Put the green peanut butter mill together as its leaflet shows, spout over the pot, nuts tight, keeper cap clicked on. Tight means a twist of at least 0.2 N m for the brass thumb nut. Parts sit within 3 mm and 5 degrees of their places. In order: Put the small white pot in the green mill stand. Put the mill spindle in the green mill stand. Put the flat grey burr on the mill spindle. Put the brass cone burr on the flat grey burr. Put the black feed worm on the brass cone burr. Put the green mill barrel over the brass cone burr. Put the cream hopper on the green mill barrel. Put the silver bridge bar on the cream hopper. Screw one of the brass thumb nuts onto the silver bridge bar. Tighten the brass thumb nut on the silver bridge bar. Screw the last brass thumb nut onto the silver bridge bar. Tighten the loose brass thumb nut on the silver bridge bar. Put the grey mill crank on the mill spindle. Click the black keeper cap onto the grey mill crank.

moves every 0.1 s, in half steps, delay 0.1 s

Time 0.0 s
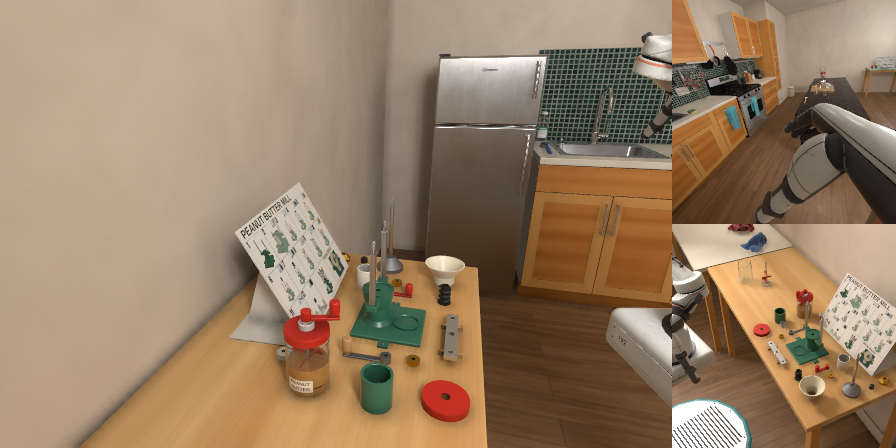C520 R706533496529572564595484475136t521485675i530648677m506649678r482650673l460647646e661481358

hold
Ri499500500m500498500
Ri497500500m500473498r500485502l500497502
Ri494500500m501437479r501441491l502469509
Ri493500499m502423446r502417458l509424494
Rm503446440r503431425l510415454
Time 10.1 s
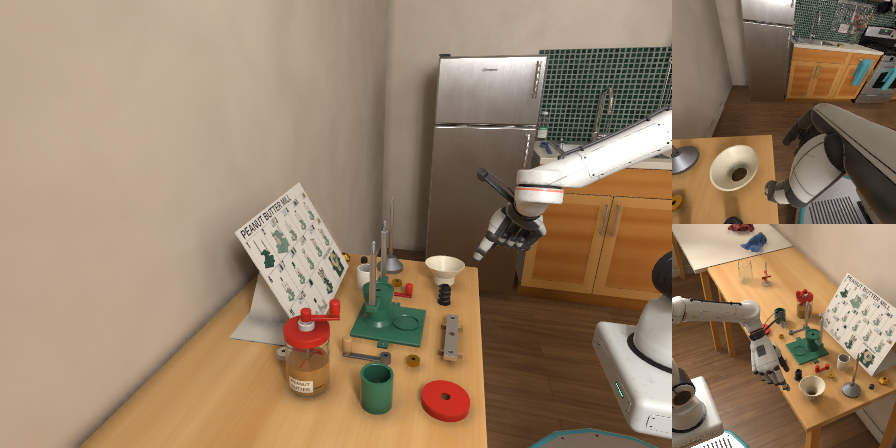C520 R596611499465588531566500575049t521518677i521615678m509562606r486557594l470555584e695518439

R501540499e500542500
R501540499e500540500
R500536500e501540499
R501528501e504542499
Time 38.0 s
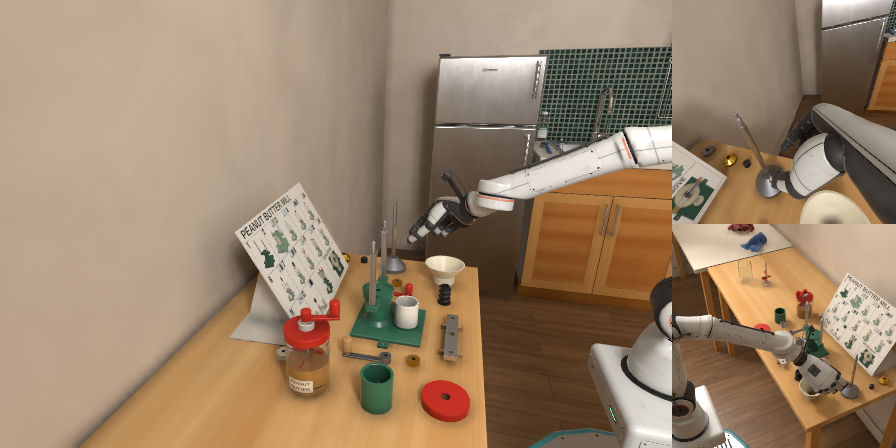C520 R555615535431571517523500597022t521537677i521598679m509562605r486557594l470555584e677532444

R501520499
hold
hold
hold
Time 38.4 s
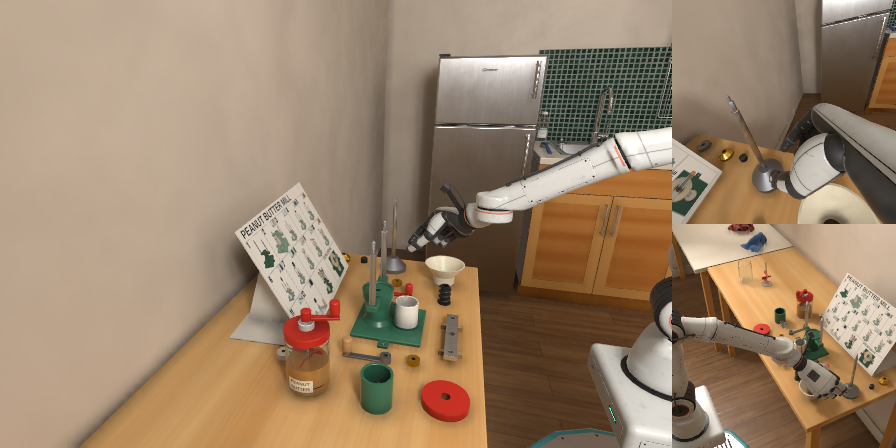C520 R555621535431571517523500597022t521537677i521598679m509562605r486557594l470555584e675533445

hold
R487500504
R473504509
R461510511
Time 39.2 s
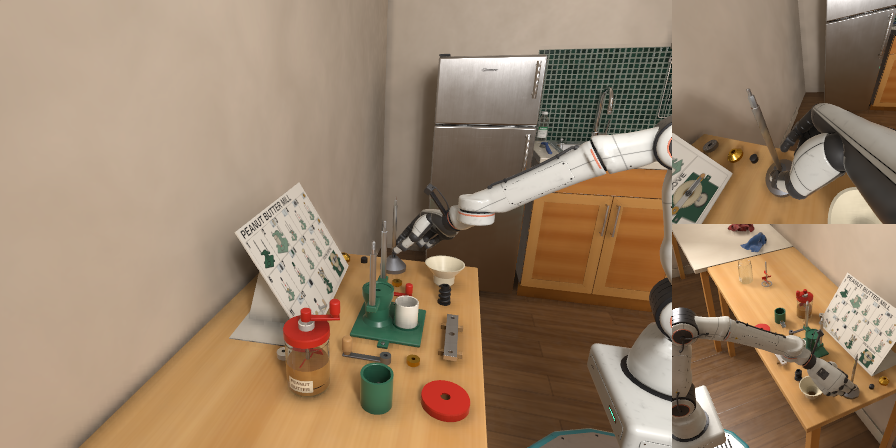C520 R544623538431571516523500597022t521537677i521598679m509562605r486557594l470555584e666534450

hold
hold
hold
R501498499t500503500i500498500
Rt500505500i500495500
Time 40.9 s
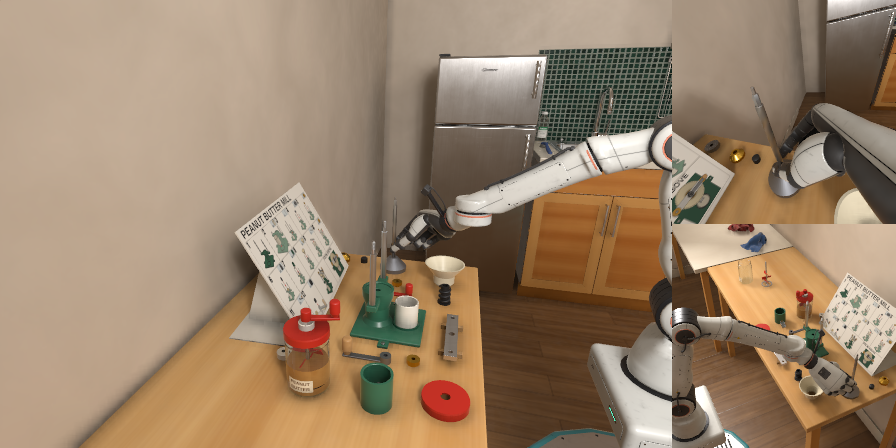C520 R543623538431570517523500597000t522552677i523582679m509562605r486557594l470555584e664535451

Rt501511496i502488495m500500495r500500496l501501497
Rt502516494i503485494l501501496
Rm500500495r500500496l501501496
Rt501515495i502485495m500500496r500500496l501501496
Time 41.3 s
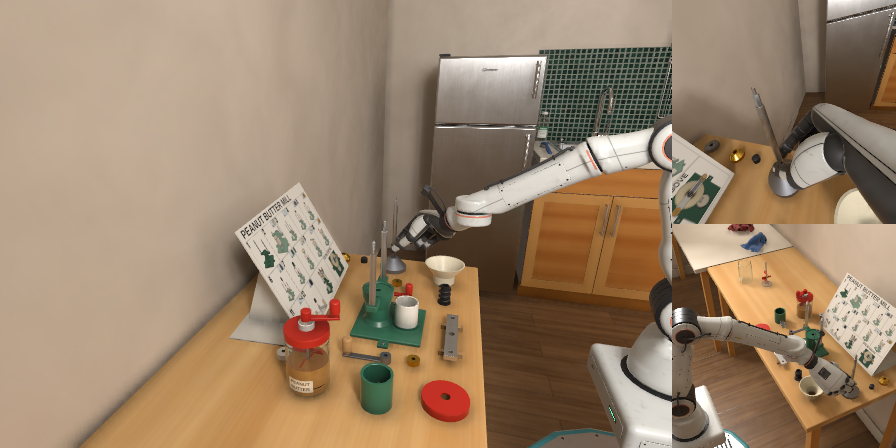C520 R543624538431570517523500597000t522553676i523580678m509562601r486557590l470556581e664535451

Rm500500496r500500496
Rm500500496r500501496l500501497
Rt502514496m500500496r500501496l500501497
R503494500m500500496r500501496l500501497
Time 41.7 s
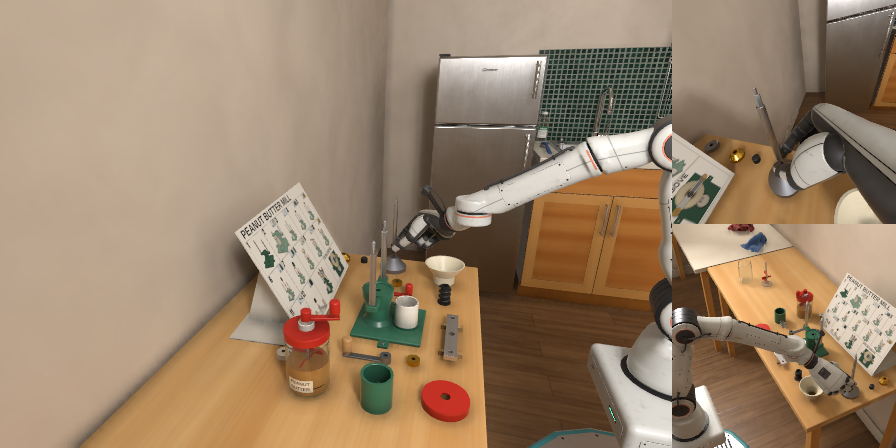C520 R543624538431570517523500597000t521553676i523580678m509562596r486558586l470557577e664535451

R501478499m500500496r500501496l500501497
R501456499m500500496
R502440496m500501496r499501498l500501498
R502434490r499502498
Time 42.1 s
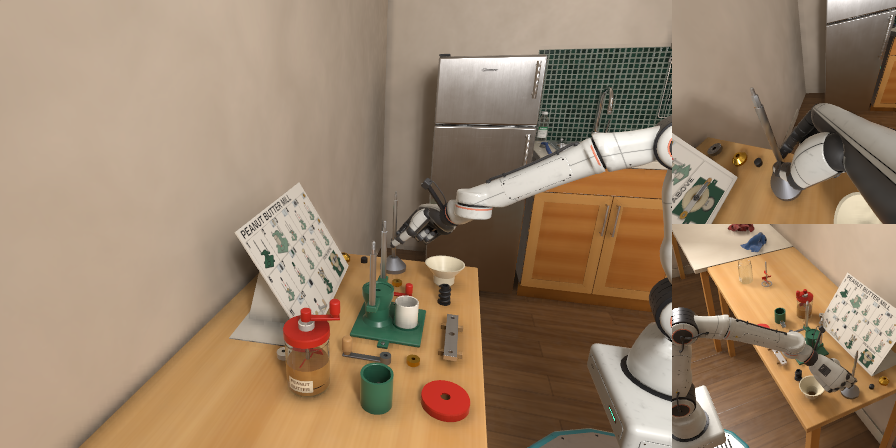C520 R543617538431570517524500597000t521553676i523580678m509563591r486559581l469559573e666534450

R504436466500502500500
R507438437
R509452410501502499500
R510464398500502497500
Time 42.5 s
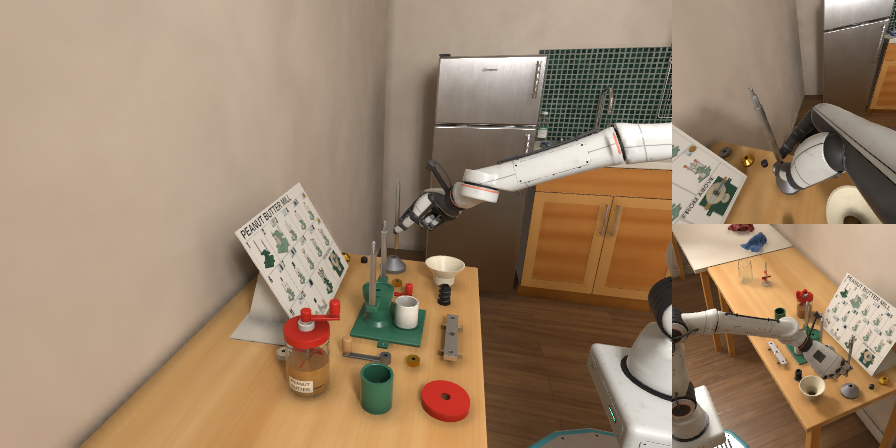C520 R544604529431570518525500597000t521553676i523580678m509564589r486560580l469559572e673533445

R509478394499502499500
R510484393
R510488393
R509490391
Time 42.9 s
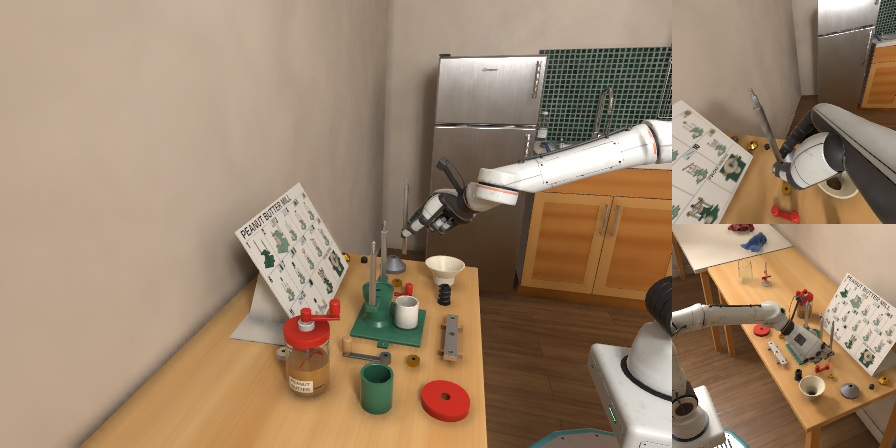C520 R546599505432570520527499596000t521553676i523580678m509564589r486560580l469559572e682532441

R506494391
R501494395
R494492394499496499500
R487492395
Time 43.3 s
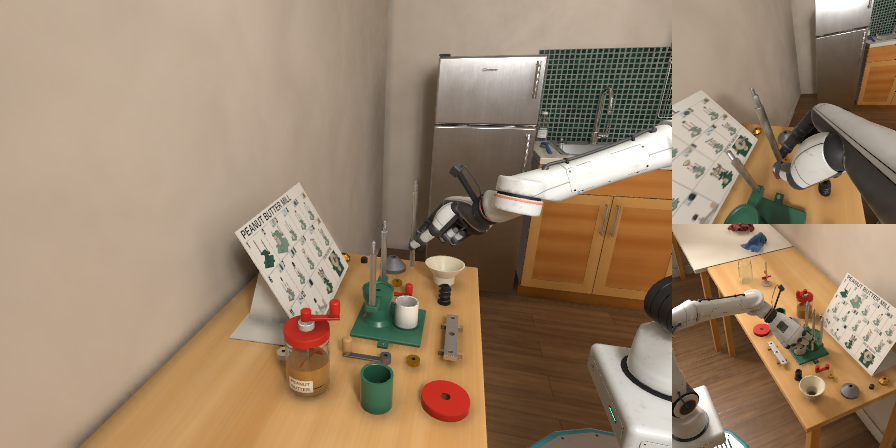C520 R547598482432570520527499596000t521553676i523580678m509564589r486560580l469559572e686532440

R467496402497500500500
R445502417497504500500
R424508456500504500500
R414512495
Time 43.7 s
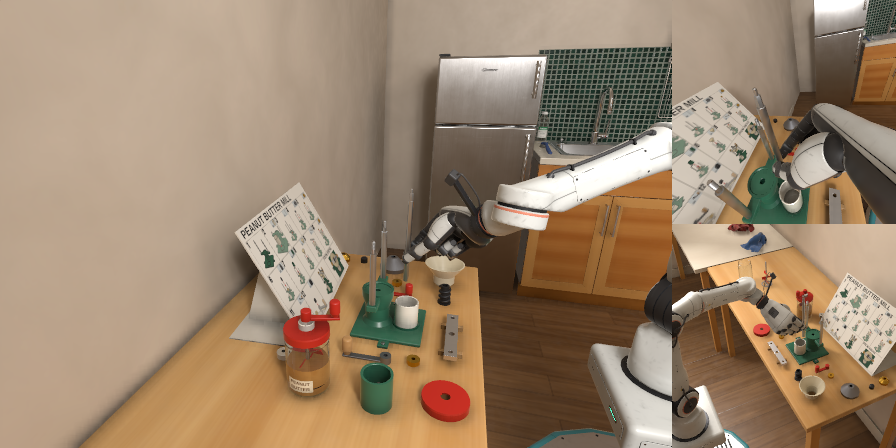C520 R538597462433571521529500596000t521552676i523580678m509564589r486560580l469559572e676532438

R426512514
R451506515
R478500509
hold
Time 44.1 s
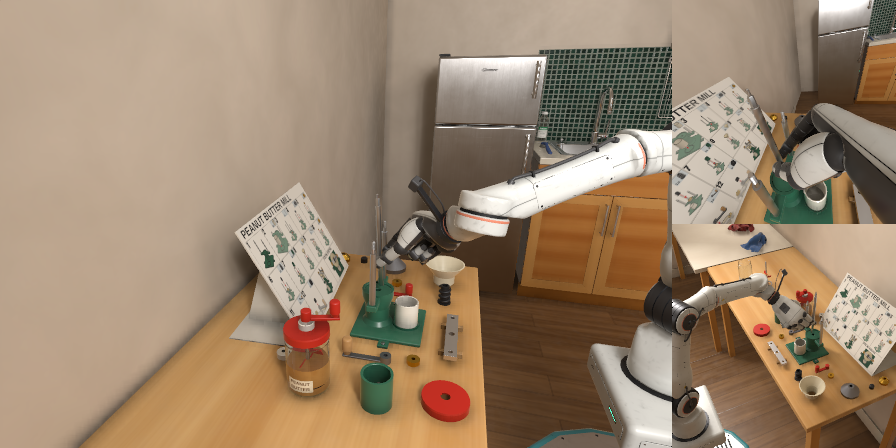C520 R524600464433571521529499596000t521552676i523580678m509564589r486560580l469559572e661535436

hold
hold
R503498503
hold
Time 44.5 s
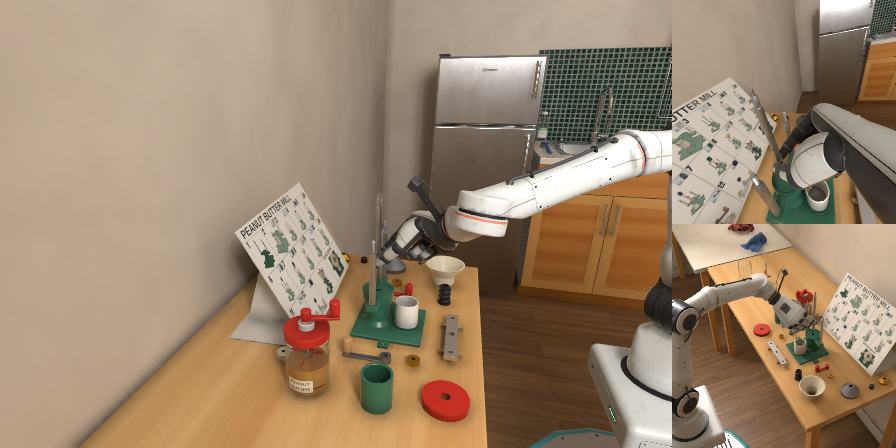C520 R524600464432571521529500596000t521552676i523580678m509564589r486560580l469559572e660535436

hold
hold
R503500500499500501500
R506502500497500503500
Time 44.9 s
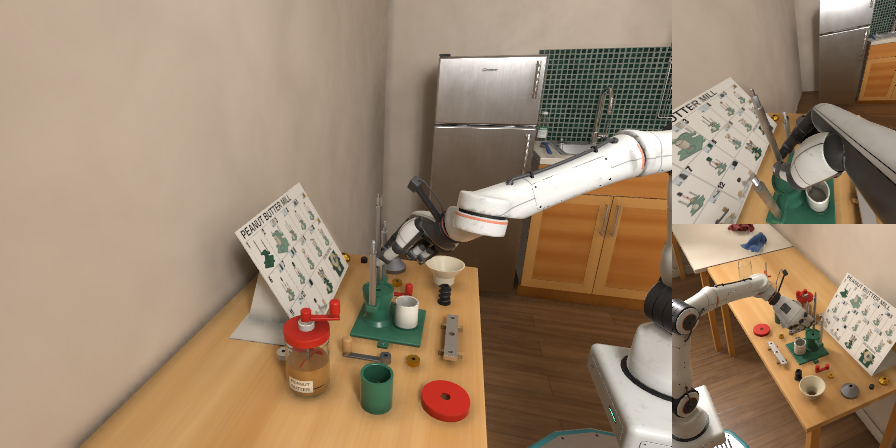C520 R524600464432571521529500596000t521552676i523580678m509564589r486560580l469559572e660535436

R507504502497500503500t503515495r500501499
R504506502
R501506501
R501506501
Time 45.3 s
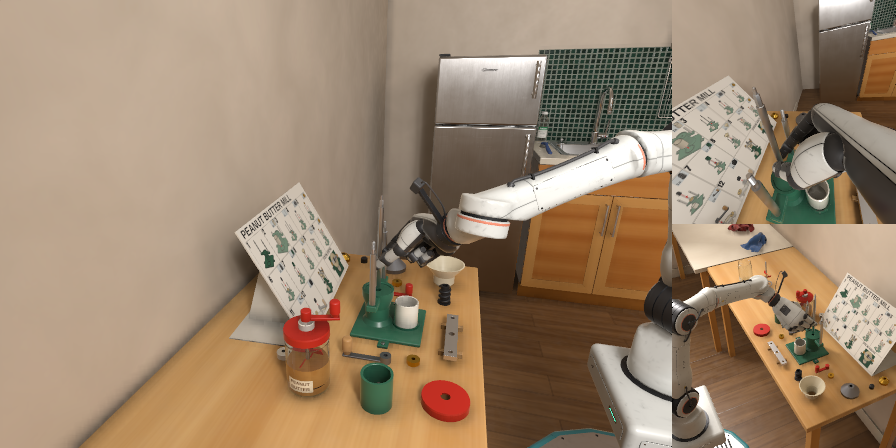C520 R524601464431570519529502596000t521553676i523580678m509564589r486561579l469559572e661535436

R503506500
R503506500
R503506500
R501506501
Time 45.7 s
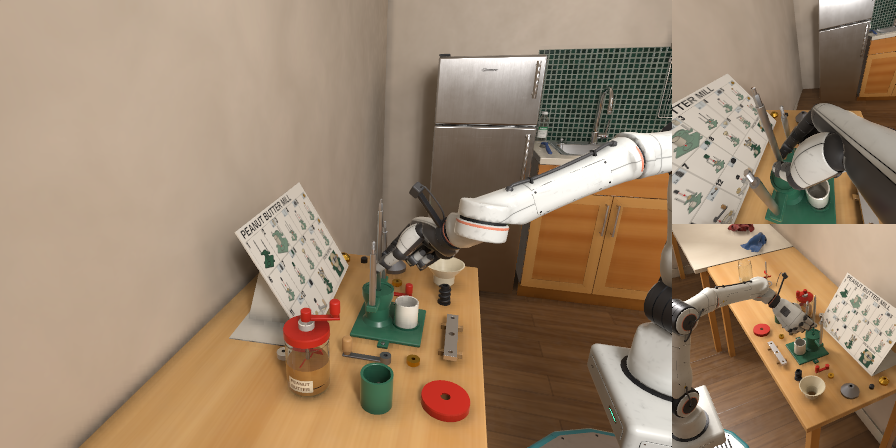C520 R524603464431570520529502596000t521553676i523580678m509564589r486561579l469559572e661535436

R501506501
R503506500
R503504500
hold
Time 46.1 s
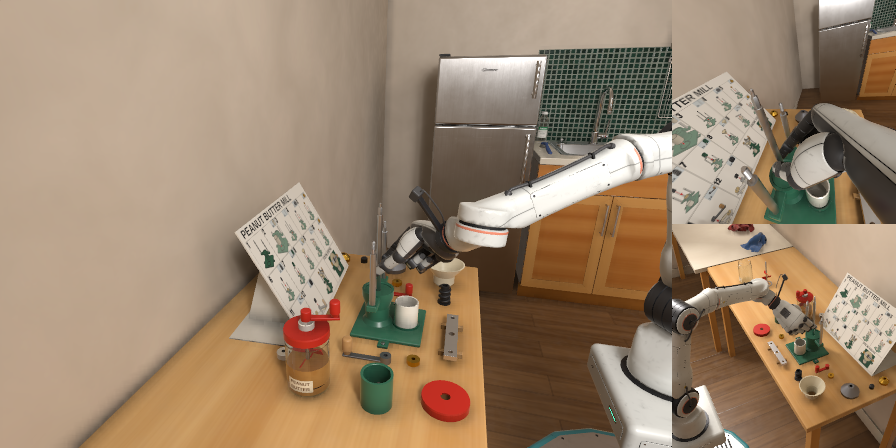C520 R524605464431570520529501596000t521553676i523580678m509564589r486561579l469559572e660535436

hold
hold
R504510502
R504524502
R501530501499500499500
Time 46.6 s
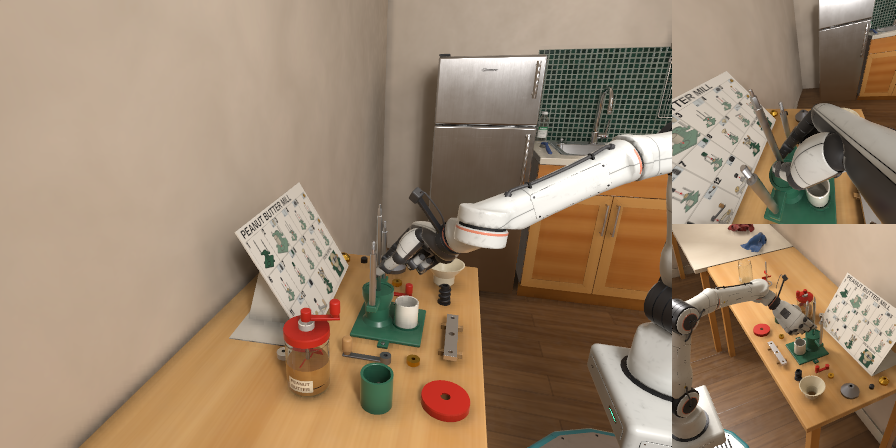C520 R524606464431570519529501596000t521553676i523580678m509564589r486561579l469559572e660535436

R501526501
R503514500
hold
hold
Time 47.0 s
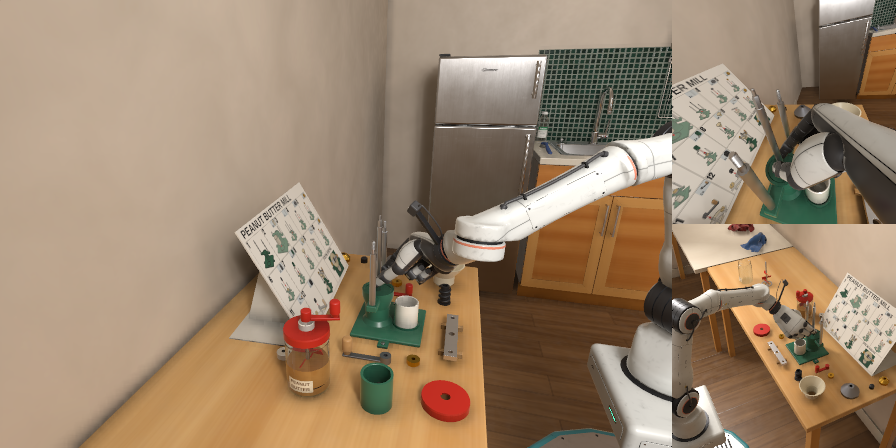C520 R524612464432571519529502596000t521553676i523580678m509564589r486561579l469559572e658536436

R503498500
R503500500
R503502500
R503506500
R503506500
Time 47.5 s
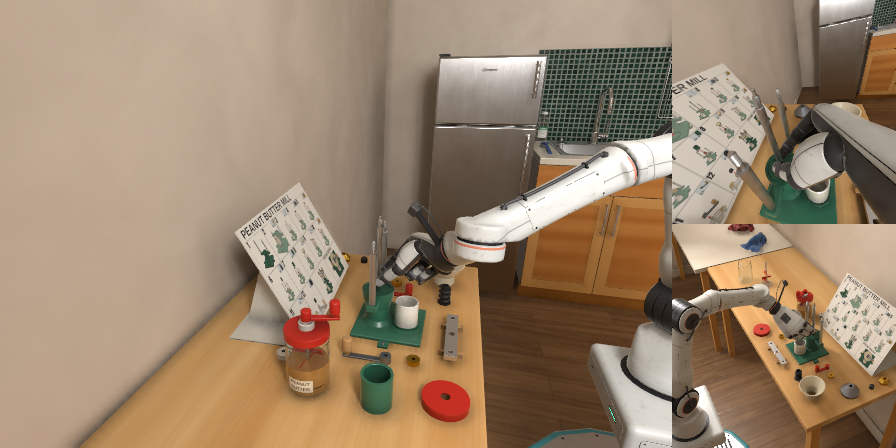C520 R524613464432571519529502596000t521553676i523580678m509564589r486561579l469559572e658536436

R503506500
R503508500
R503508500
R503498500
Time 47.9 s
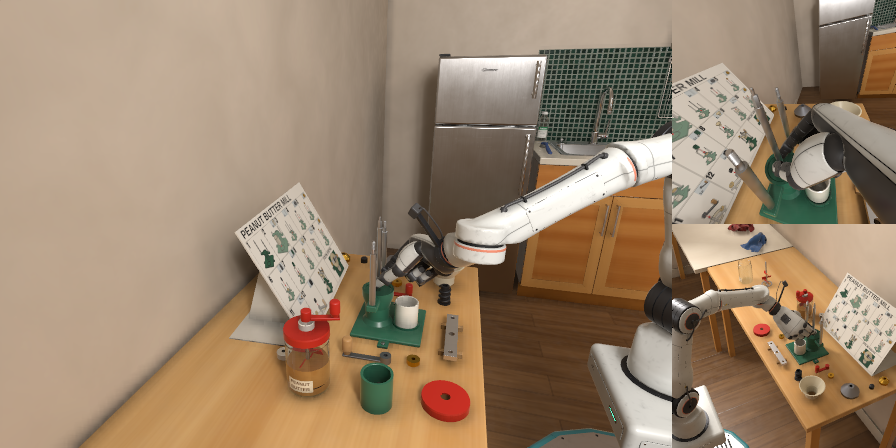C520 R524613464432570519529502596000t522553676i523580678m509564589r486561579l469559572e658536436

hold
hold
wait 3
Rt501507498i501492498
Rt499500500i500499500
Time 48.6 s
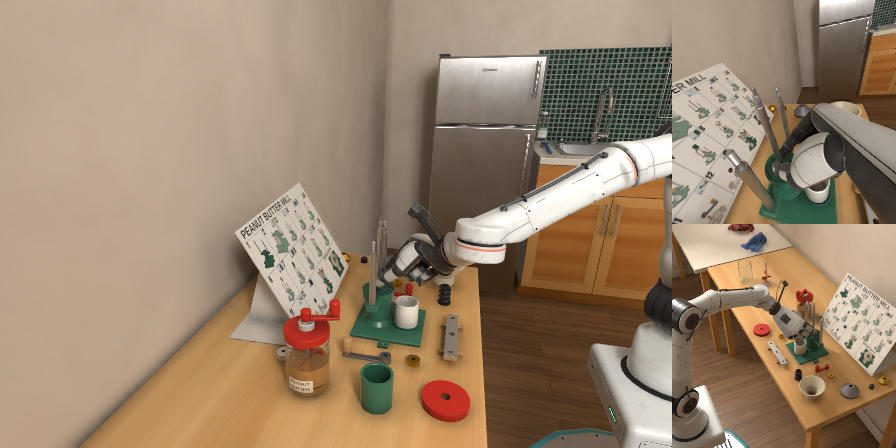C520 R524613464432571519529502596000t522552676i523581679m509564589r486561579l469559572e658536436

Rt500499500i500501500
Rt500498500i500501500
Rt500498500i500502500
Rt500497500i499502500
Rt500495500i499507499m500499506r500500504l501498505
Ri499506499r500498505l500498505
Rt500497500i500504499m500499511r500497510l501498508
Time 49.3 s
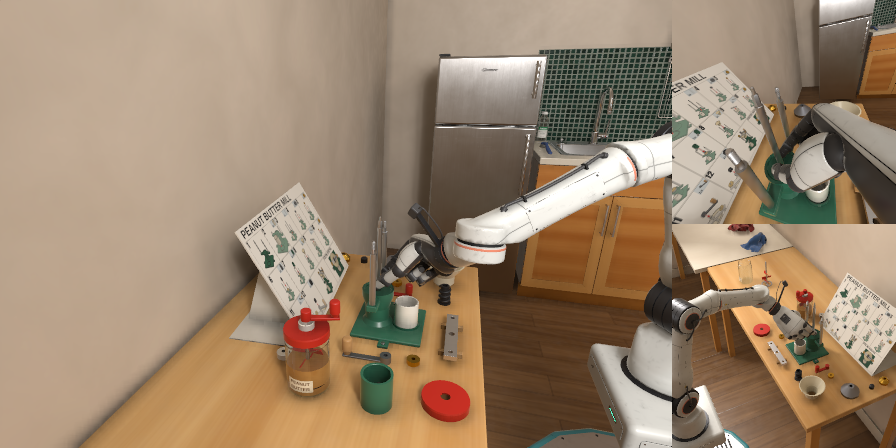C520 R524613464432571519529502596004t521548676i522585679m509563590r486561580l469559573e658536436

Rm500500506l501499506
R510492499i500499500m499502505r500500505l500500504
R524484494m499500503r500500503l500500502
R541474489m500500503r500500503l500500502
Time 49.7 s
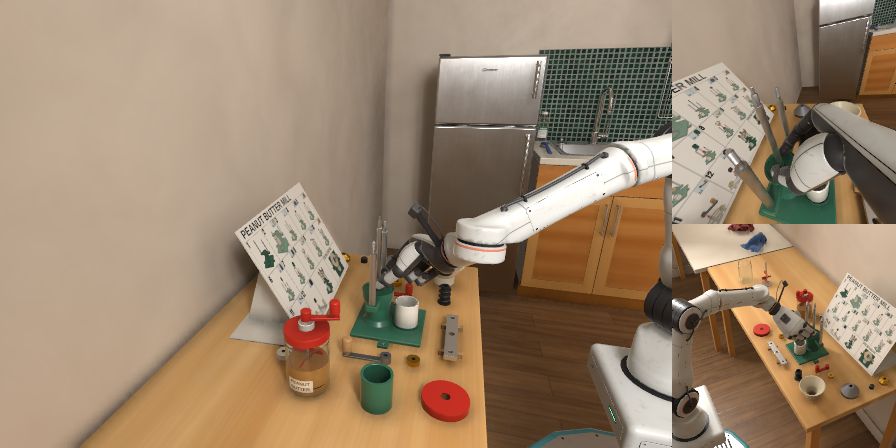C520 R525613464432571519529502596009t521545676i522589678m509563600r486558590l469556581e658536436

R554470485
R556470487m500500503r500499502l501499502
R544478489
R527488494m500499502
